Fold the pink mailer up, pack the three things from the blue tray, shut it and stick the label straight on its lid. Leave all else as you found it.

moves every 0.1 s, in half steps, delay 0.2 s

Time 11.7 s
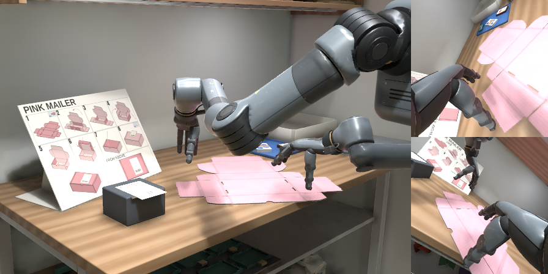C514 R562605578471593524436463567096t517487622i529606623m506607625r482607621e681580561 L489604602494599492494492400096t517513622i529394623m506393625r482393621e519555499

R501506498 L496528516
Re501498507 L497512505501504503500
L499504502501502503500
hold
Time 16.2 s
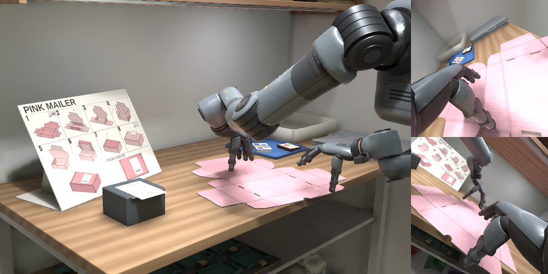C514 R582609591464588531439453564096t517487622i529606623m506607625r482607621e704573563 L529613629513599498447505415096t517513622i529394623m506393624r482393621e531555526

hold
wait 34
R487522498500502500500 L504522504500502496500
R475544501 L508544511499504493500
R466550510500502500500e462514501 L506546510498504495500
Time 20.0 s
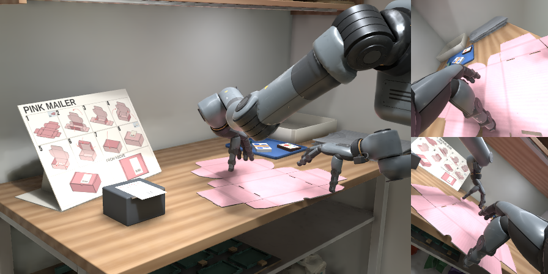C514 R580612591465588531440453564096t517487622i529606623m506607625r482607621e703574562 L530616630515599498446506416096t517513622i529394623m506393624r482393621e532555528

R466542519 L502536505
R475522519500502500500 L500524500
R485506517 L500518496
R492500512
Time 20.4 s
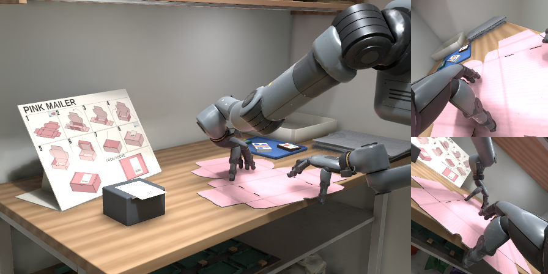C514 R574619594465588532441453565096t517487622i529606623m506607625r482607621e695577563 L531621631517599497445507416096t518515621i529394623m506393624r482393621e535553534

Lt499497501
L497516496t500497501
hold
Lt500496501m500499501
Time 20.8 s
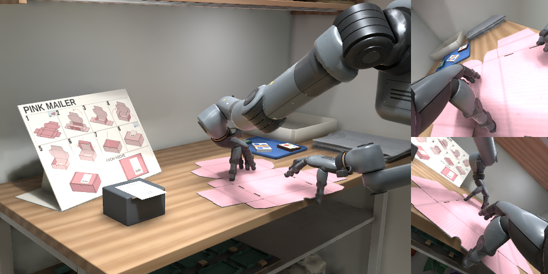C514 R574619595465588532441453565096t517486621i529606623m506607625r482607621e694577563 L531621631516599496445506417096t517515621i529394623m506393624r482393621e536553534

hold
Lt499495502
R496502504t500502501
R495504506
Lt499495502
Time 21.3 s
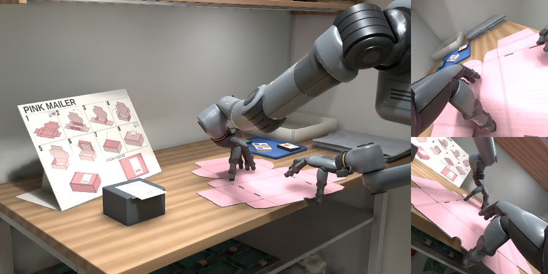C514 R573619595465588532441453565096t517486621i529606623m506607625r482607621e694577563 L531621631516599497445506417096t517515621i529394623m506393625r482393621e536553534

Rt500504501 Lt499494502
Rt500505502
hold
R495480509498500499500t500506502
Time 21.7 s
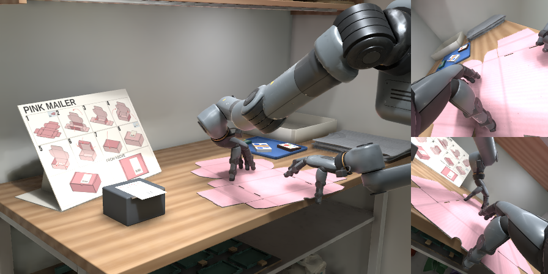C514 R573619595465588532441453565096t517485621i529606623m506607625r482607621e694577563 L531621631516599497445506416096t517514622i529394623m506392625r482393621e536553534

R490442515495500497500e498492521
R484414523494500495500t501506502e489490535 Lm500501500
R479406528495500493500t501508503e478488538
R475406537494500495500e468486545 Lt500494502
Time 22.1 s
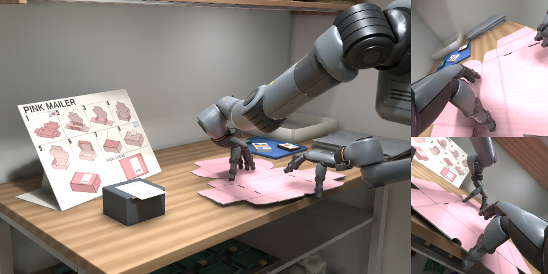C514 R572611597466589529440455566096t516484620i529606623m506607625r482607621e693575567 L531621631516599497445506416096t516513622i529394623m506392625r482393621e536553534

R468410545492500494500t502509503 Lm500501500
R463418551493500492500t502509503 Lt501494502
R459424560493500492500 Lt502494502m500501500
R455432567494500495500t502508502
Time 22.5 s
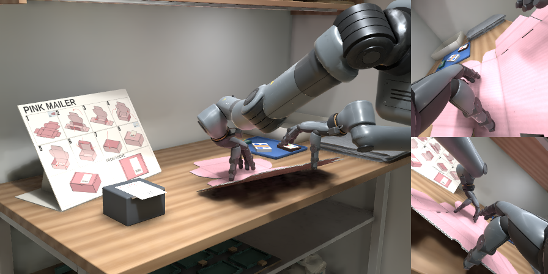C514 R567589605471593524438463569096t516487622i529606623m506607625r482607621e685572577 L531621631515599496445505417096t515513622i529394623m506392625r482393621e536553534

R450442571494500495500t502507502e440466552 Lm500502500
R456456565494502495500e445464546 Lt502494502
R466474550496502496500 Lt503494502
R487498516t502503501
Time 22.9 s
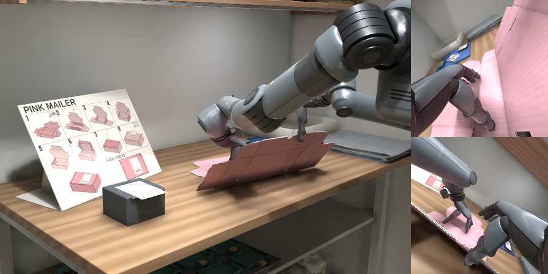C514 R559577617475595520436469570096t517490622i529606623m506607625r482607621e672565588 L531621631515599496445505417096t516513622i529394623m506393624r482393621e536553534

R516528472
R535550444503500504500t501501501
R541558438t501500500
R536568442t501500500
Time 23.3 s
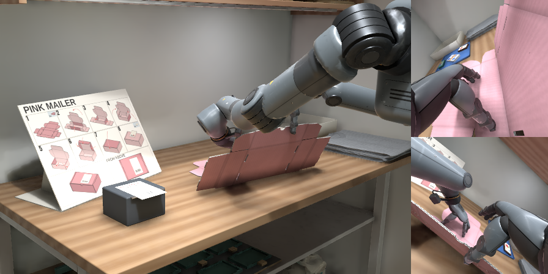C514 R561580615476595519436470571096t518491623i529606623m506607625r482607621e675567585 L531621631515599496445505417096t517513622i529394623m506393624r482393621e536552534

R529576452t500501500
R525580455t500501500e540518464 Lt503494502
R527582455e540514464
R531570448e540514460
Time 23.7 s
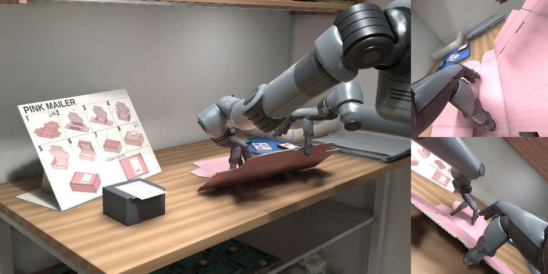C514 R567593605476595519436469571096t518488622i529606623m506607625r482607621e685573576 L531621631515599496445505417096t516513622i529394623m506393624r482393621e536552534

R539554437500500500500t500501500e543512455
R532530446t499498500e536508464 Lm500500501
R515512474t499497500 Lt502493502
R503506495
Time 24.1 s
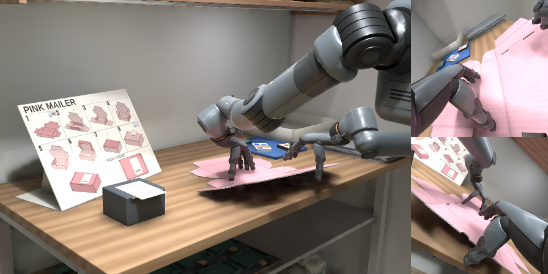C514 R575606593475595520436469570096t518490622i529606623m506607625r482607621e693575568 L531621631515599496445505417096t517513622i529394623m506393624r482393621e536552535

hold
hold
hold
hold
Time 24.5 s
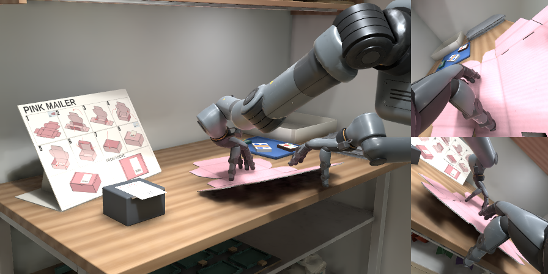C514 R576607591475595520436469571096t517487622i529606623m506607625r482607621e694575567 L531621631515599496445505417096t517513622i529394623m506393625r482393621e536552534

R500500504 Lm500500499
hold
hold
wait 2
R473512491503496499500 L500474496512496499500t500488503i499509502m500506501r501506500
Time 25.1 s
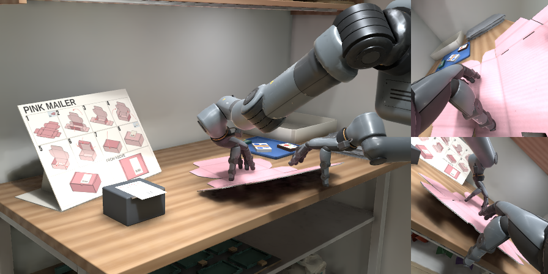C514 R576607591475595520436469571096t517487622i529606623m506607625r482607621e694575567 L531621631515599496445505417096t517513622i529394623m506393624r482393621e536552534

R450522479505492498500 L498434495517490502500t500489502i499509501r501510500
R442522473506492496500 L486424497514480503500t499494501m500506501r500505500
R446522473506492496500e450508502 L479444498508470502500i500503500m500505500r500505500
R468534484e470504503 L478464504504464502500m500504500
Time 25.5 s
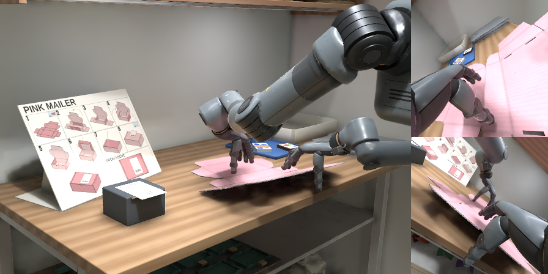C514 R568611588476595522433468567096t517487622i529606623m506607625r482607621e686577567 L529611631513599504451510413085t517503624i528403625m506399625r483401621e531557524

R491548495 L477478511499464502500t500496501i500503501m500500499
R502554501 L477484511497464501500t500484501i499509501m500502500
R502552501 L474486507497462501500t500499500i500501500m500501500
R501544498 L474488507496464503500t500493500i500503500m500504500
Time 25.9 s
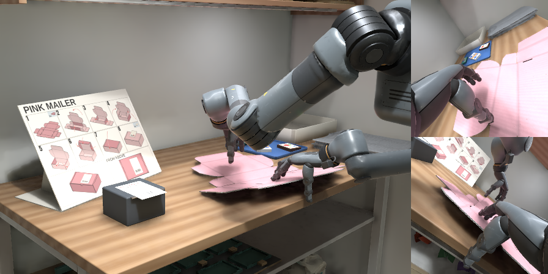C514 R564620586477595522431468565096t517487622i529606623m506607625r482607621e682578566 L524605633510599507476509403078t517499625i528407626m506401624r483403621e530559519

R499534497 L474490507496464503500t500510498i501494499m500501500
R500520500 L476490508496464503500t500507499
R502514501 L476492508496464503500
Rm500497501 L473492509496464500500
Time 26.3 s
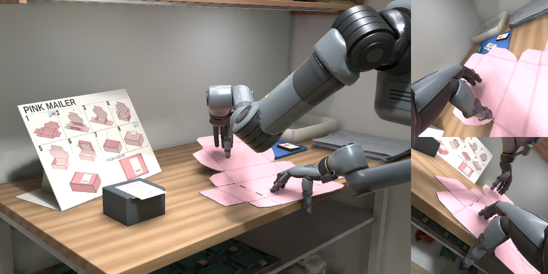C514 R563626585475594523432466565096t517487622i529608623m506610624r482607621e682579564 L517602634505600507507506400081t517501624i528404625m506404625r483403621e531560519

R501512503i500498501m500496501 L472492511496464500500
Rm500495502 L472492511496464503500
Rm500495502 L473492509496464503500
Ri500497501m500494502 L473492509495464502500
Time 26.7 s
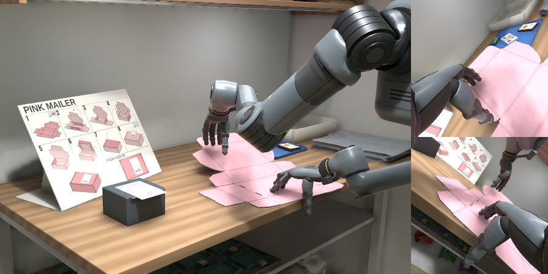C514 R563626585475594524432465564096t517487622i529608623m506610623r482607621e682579564 L512601636503600505531504405083t517503624i528404625m506404625r483403621e534561522

L472492511495464502500
Rm500493502 L472494511496464503500
Ri500497501 L472492511496466503500
Rm500493502 L478494507497472501500
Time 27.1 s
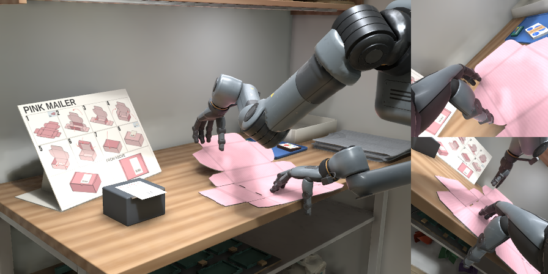C514 R563626586475594524432465564096t517487622i529607623m506609624r482607621e682579564 L505598638501600502559501419083t517503624i528404625m506404625r483403621e537559528

Ri500497501m500492502 L484496505497480501500
L489500504497488501500
Ri500497501
Ri500497501m500492502 L497502501500498500500
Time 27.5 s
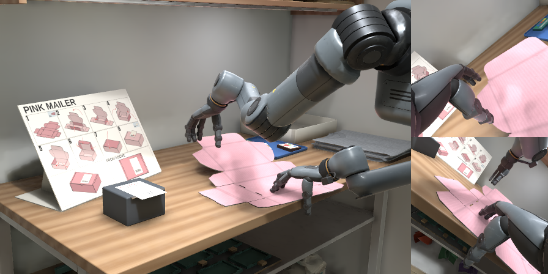C514 R563626586474594524432465564096t517487622i529607623m506609624r482607621e682579564 L502597638500600500569500428083t517503624i528404625m506404625r483403621e538557532

Rm500491502 L499500502
Ri500497501
hold
Rm500490502
Ri500497501m500490503
L499502502
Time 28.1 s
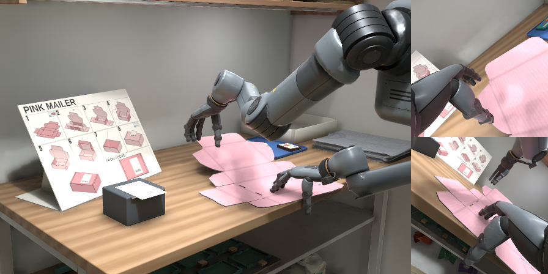C514 R563626586474594524432465564096t517487622i529606623m506608625r482607621e682579564 L502597639500600500569500428083t517503624i528404625m506404625r483403621e538557532

L496502503
Rm500490502
Ri500497500
Ri500496501 L499502502
Ri500496501m500489502
Ri499493502
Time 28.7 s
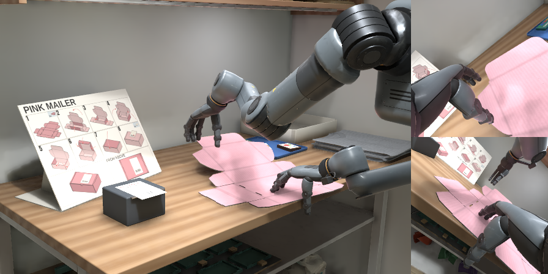C514 R563626586474594524432465564096t517487622i529604624m506608625r482607621e682579564 L502597639500600500569500428083t517503624i528404625m506404625r483403621e538556533

hold
Ri499492502 L500512504498494499500
R504520500i499491502m500489501 L500534509498482499500
R504522500i499490502 L499552511498476499500
Ri499489503 L502560510499478497500
